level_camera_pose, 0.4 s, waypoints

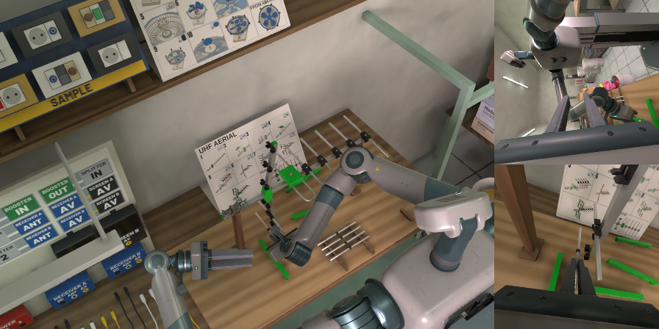R -2 1603 986, -27 70 66, 83 -18 53, 7. L -80 1303 735, 98 14 11, -13 99 -8, 34. Base. Camera 1666, -5 77 64, 100 6 0
R499901496473570566583482553007 L480826434598514511487599492034 B500500500

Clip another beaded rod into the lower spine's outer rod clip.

R500901497473570566583483553000
